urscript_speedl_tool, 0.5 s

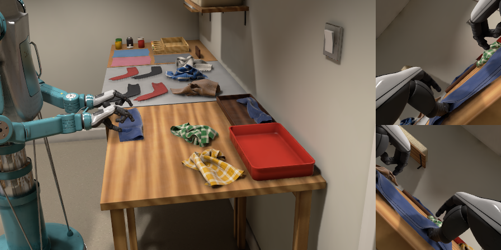R -247 570 1476, 76 62 20, 60 -79 16, 21, tips 15 22 124, 15 71 125, 7 44 74. L -275 567 1650, 78 61 12, -61 79 -9, 20, tips 15 -22 125, 15 -71 126, 6 -43 74. Base. Camera 603, -1 37 93, 100 3 0

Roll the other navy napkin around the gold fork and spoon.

speedl(in_tool([0.000, 0.000, 0.000, 0.00, 0.00, 0.00]), a=5) # right
rq_move(232) # right
set_thumb([0.000, 0.012, 0.000]) # right
set_index([0.000, -0.012, 0.000]) # right
set_middle([0.000, 0.000, 0.000]) # right
speedl(in_tool([0.000, 0.000, 0.000, 0.00, 0.00, 0.00]), a=5) # left
rq_move(241) # left
set_thumb([0.000, -0.013, 0.000]) # left
set_index([0.000, 0.016, 0.000]) # left
set_middle([0.000, 0.000, 0.000]) # left
set_base([0.000, 0.000, 0.000])
